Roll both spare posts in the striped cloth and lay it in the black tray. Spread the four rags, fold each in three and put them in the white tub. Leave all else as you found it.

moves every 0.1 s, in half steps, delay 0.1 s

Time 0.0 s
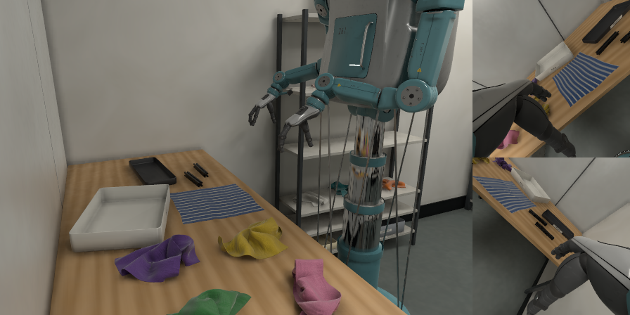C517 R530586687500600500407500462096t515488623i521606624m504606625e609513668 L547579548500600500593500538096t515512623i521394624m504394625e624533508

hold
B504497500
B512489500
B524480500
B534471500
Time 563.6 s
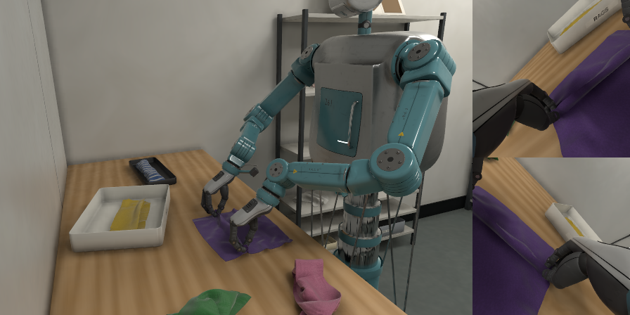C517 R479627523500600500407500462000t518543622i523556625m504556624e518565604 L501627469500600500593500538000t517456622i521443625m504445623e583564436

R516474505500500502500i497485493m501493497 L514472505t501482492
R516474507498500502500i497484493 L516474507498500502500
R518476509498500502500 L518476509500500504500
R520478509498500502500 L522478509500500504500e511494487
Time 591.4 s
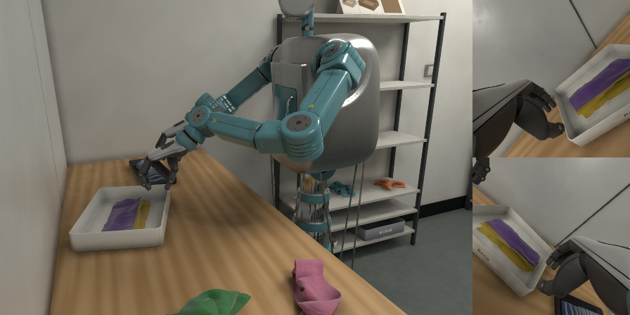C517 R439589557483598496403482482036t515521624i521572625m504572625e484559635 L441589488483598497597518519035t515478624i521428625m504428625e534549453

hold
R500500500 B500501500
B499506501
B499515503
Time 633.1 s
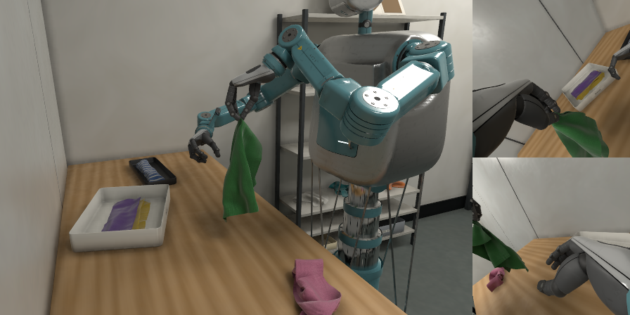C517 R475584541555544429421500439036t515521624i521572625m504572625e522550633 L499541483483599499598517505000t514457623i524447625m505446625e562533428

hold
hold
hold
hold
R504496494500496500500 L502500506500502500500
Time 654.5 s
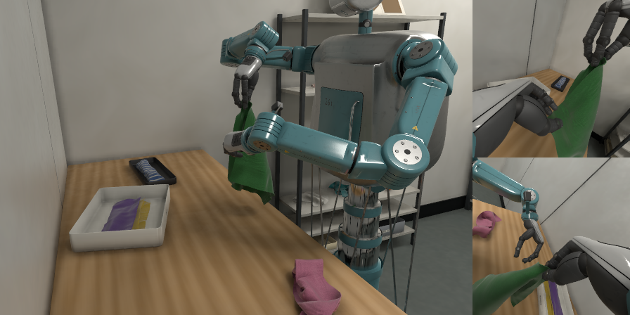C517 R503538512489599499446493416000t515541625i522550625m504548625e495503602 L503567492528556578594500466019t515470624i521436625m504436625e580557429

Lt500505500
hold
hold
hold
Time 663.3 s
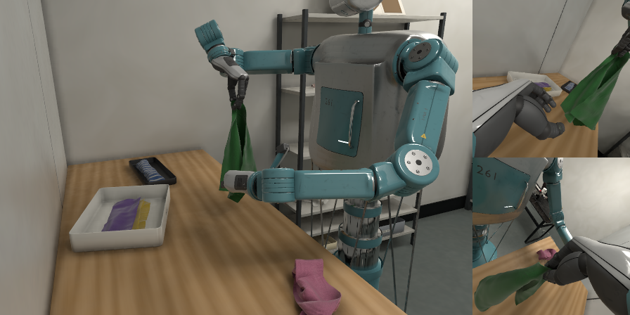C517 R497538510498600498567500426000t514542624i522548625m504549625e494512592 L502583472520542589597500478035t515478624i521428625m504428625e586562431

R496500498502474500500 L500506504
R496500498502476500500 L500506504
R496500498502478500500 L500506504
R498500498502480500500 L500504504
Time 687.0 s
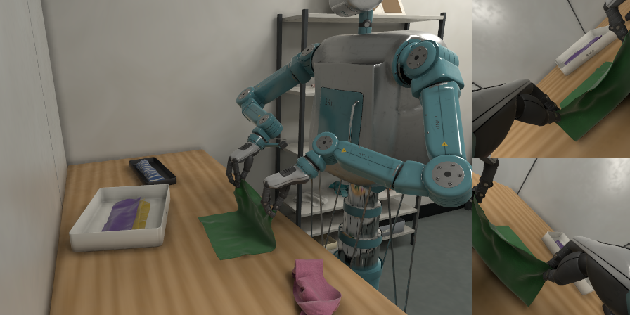C517 R496602526484598485416479450000t514542624i522548625m504548625e511550617 L518602472479598500595521524000t516458625i523448626m504454624e606568429

R453436480e471462485 L453436480
R453434480e473462487 L453434480
R453434480 L453434480
R453434480 L453436480
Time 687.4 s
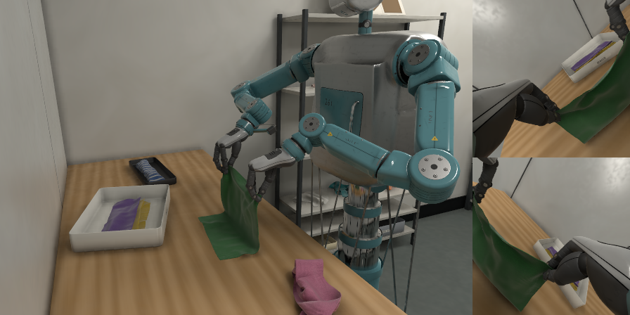C517 R486589521484598485416479450000t514542624i522548625m504548625e506543614 L508589468479598500595520524000t516458625i523448626m504454624e596564427

R451436481 L451436481
R451440481 L453438480
R453444480 L453444480498500502500
R453448480498502500500 L453448480
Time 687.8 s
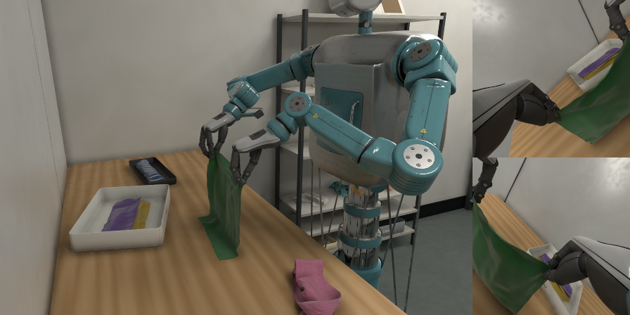C517 R476576518484598486416479450000t514542624i522548625m504548625e501536611 L498576464479598500595520524000t516458625i523448626m504454624e586559427

R453450480e485468481 L453450480e460466498
R453450480498500502500 L453452480500500502500
R455460480 L455460480
R457472482498500502500 L457470480500500504500
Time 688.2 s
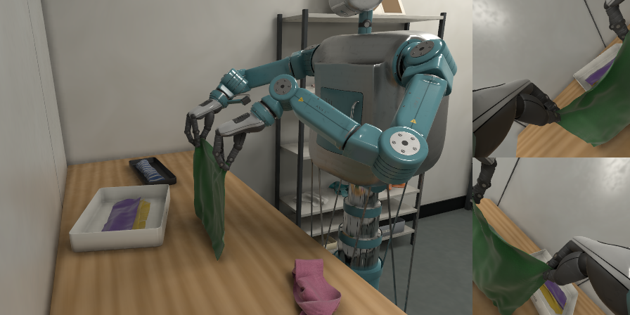C517 R468566514484598485415479451000t514542624i522548625m504548625e498530607 L489566461478598500595521524000t516458625i523448626m504454624e577552427

R457484484498500502500 L457484482
R457492484498500504500 L459494482498498504500
R459500484498500504500 L461500484498498504500
R463504484498500504500 L461502484498500504500
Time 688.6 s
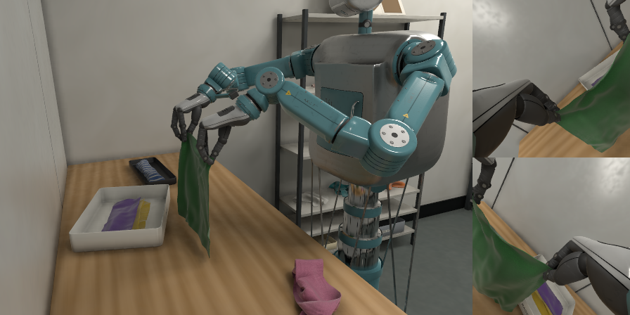C517 R457561510483597484416477451000t514542624i522548625m504548625e497528603 L479561456476597500594523524000t516458625i523448626m504454624e572549429

R465504486 L465504486
R469504488498502502500 L469504488498500504500
R482502493 L482502493
R494502498 L494502498500500502500
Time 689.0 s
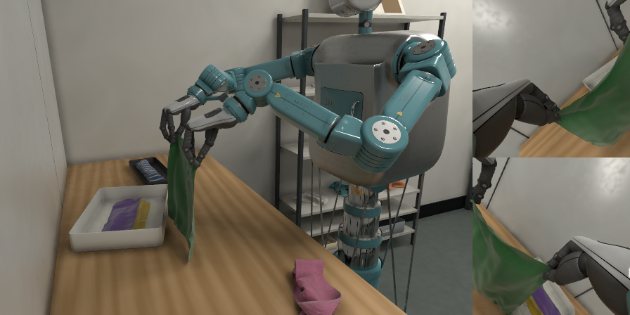C517 R450561507481597483416475451000t514542624i522548625m504548625e496528599 L472562453474597499594525524000t516458625i523448626m504454624e569548431

L500500500
R502502500 L502502500
R508506502500500502500 L506506502
R516512505500502502500e500500508 L510512503498498500500
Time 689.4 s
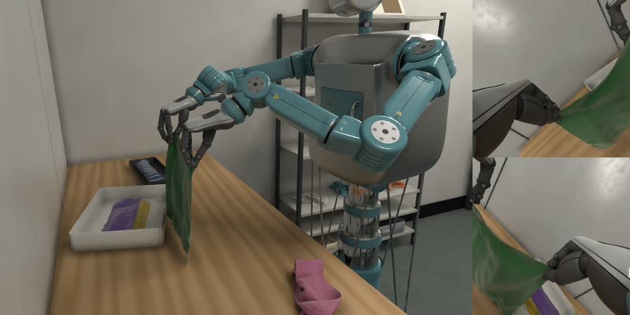C517 R449562506480596482416474452000t514542624i522548625m504548625e496529598 L471562453473596499594526524000t516458625i523448626m504454624e569548431

R522516509500504502500 L514516505498496500500
R523516511500504502500 L516518507498496502500
R525520513502504502500 L518518509498496502500
R529520511502504502500 L520518509498496502500
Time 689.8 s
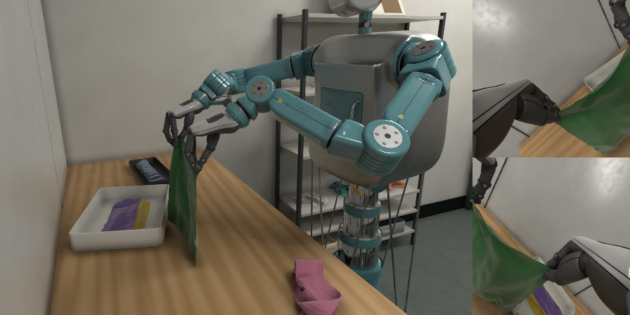C517 R453565508479596483416473453000t514542624i522548625m504548625e497530600 L473565454473596497593527525000t516458625i523448626m504454624e571551431

R531520512500502502500 L524520509
R531518512 L527520511
R533520514498500502500 L531520514498500502500e526514493
R535520514498500504500 L535520516e528514491
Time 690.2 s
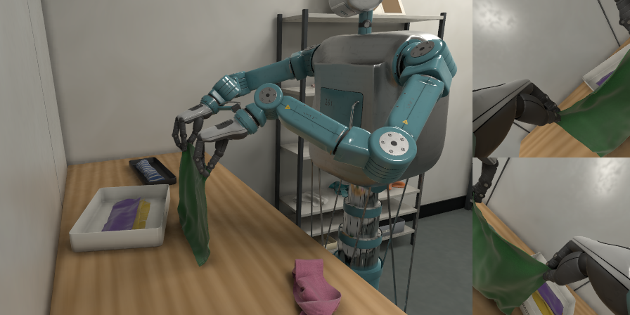C517 R459569510477596483415472455000t514542624i522548625m504548625e498533603 L478569456472596496592528527000t516458625i523448626m504454624e575554430

R537522514 L539522516498500502500
R537524514498500502500 L539524516500500502500
R537528516498500502500 L537528516500500504500
R537532516 L537532516
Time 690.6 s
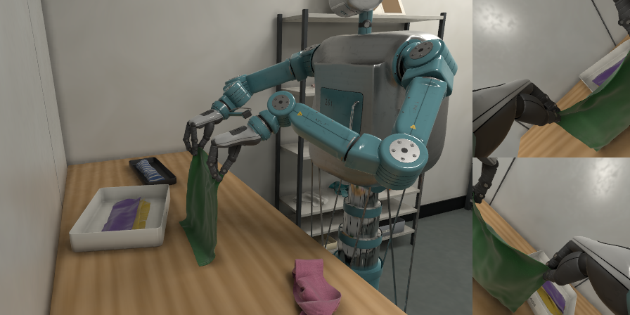C517 R466573513475595482416469455000t514542624i522548625m504548625e501537607 L486573459470595495592530526000t516458625i523449626m504454624e581558429

R539536516500502504500 L539536516498500504500
R539540516498500504500 L539540516
R541544516e517522517 L539544516498500502500
R539546516498500502500e517522515 L539546516498500502500
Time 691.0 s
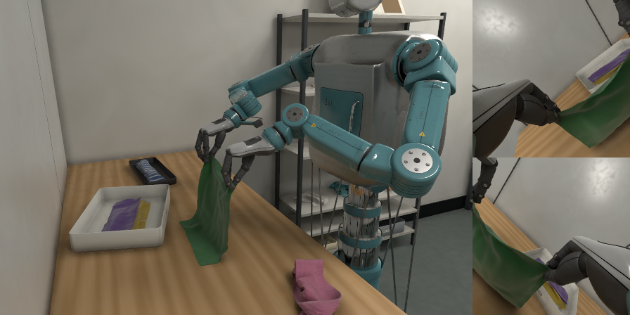C517 R473579516473594482417467456000t514542624i522548625m504548625e504542611 L493579462467594494591533526000t516458625i523449626m504454624e589563429

R539546516498500504500e519526513 L539548516500500504500
R539548516e521528513 L539548516500500504500
R539548516498500502500e521528511 L539546516498500504500
R539548516498502504500e523528511 L539546516
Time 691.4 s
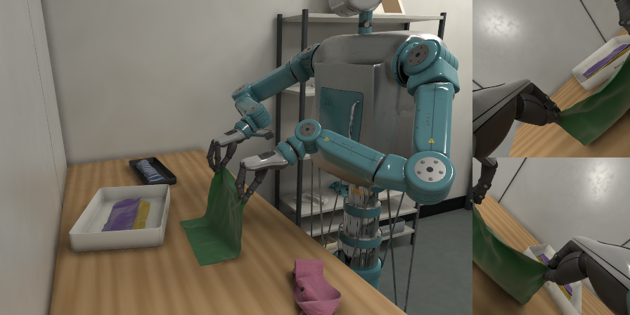C517 R483590520471593480418465456000t514542624i522548625m504548625e508547614 L502590466465593494590536526000t516458625i523449626m504454624e598567430

R539546516 L539546516500500502500
R539544516498500502500 L539544516500500502500
R537544516498500502500 L539544516498500504500
R537544516498500504500 L539544516e536512508
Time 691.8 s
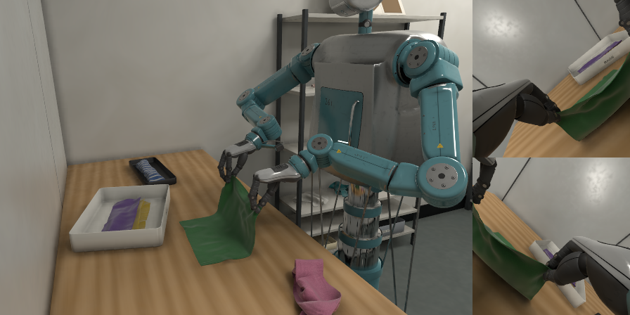C517 R491600523468593479418462457000t514542625i522548625m504548625e513553616 L510600469463593493589537526000t516458625i523449626m504454624e607570432

R535542514 L539544516498500502500e534510508
R535542514 L537542514500500504500e533510510
R533540514498500502500 L535540516500500504500e533508512
R533538512 L533538514
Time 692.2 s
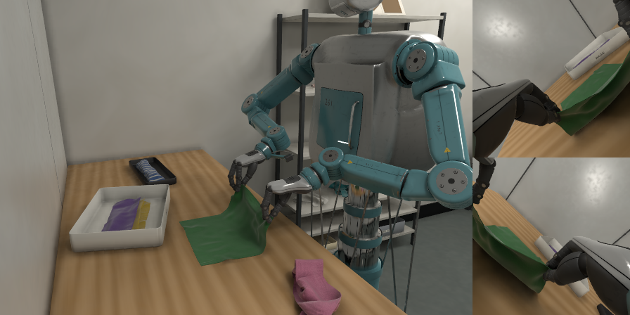C517 R498608526467592478419460457000t514542625i522548625m504548625e517558618 L518609472461592492588540525000t516458625i523449626m504454624e615573434

R531534512498500504500 L533534512498500502500
R527534511 L531534512
R525530511 L529530513
R523528511e510510499 L527526511500500502500
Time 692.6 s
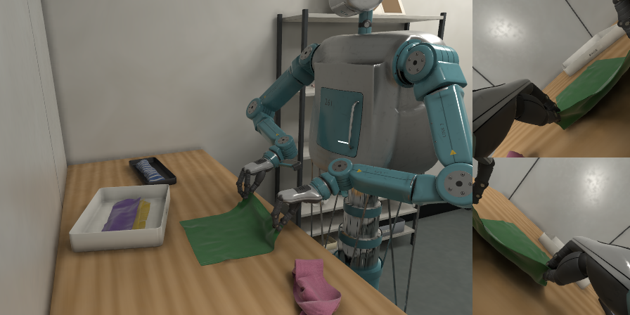C517 R504615529465591477420458457000t514542625i522548625m504548625e522562619 L524615474459591492587542525000t516459625i523449626m504454624e621574436

R520524509 L524524509
R520522507 L522524509
R518520507 L520520509
R516518507 L518518509
